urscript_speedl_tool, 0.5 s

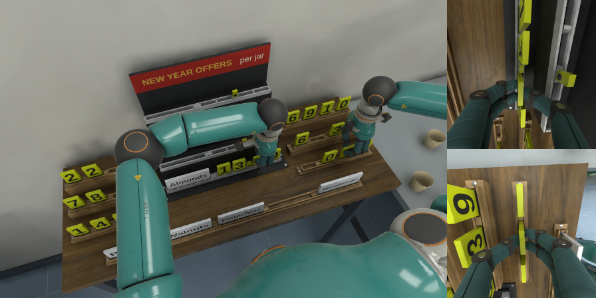R 352 739 488, 1 100 -1, 30 -2 -95, 5, tips 0 -10 147, 12 12 147, -12 12 147. L 83 732 459, -4 99 15, -26 -15 95, 3, tips 0 8 145, 12 -12 146, -12 -11 147. Base. Camera 803, -3 83 55, 100 4 0

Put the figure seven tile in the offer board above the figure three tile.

speedl(in_tool([0.000, 0.000, -0.002, 0.00, 0.00, 0.00]), a=5) # right
rq_move(255) # right
set_thumb([0.000, 0.026, -0.015]) # right
set_index([0.000, -0.019, -0.009]) # right
set_middle([0.000, -0.014, -0.009]) # right
speedl(in_tool([0.000, 0.002, 0.003, -0.07, 0.01, 0.00]), a=5) # left
rq_move(255) # left
set_thumb([0.000, 0.003, 0.004]) # left
set_index([0.000, -0.002, 0.001]) # left
set_middle([0.000, -0.002, 0.001]) # left
set_base([0.000, 0.000, 0.000])
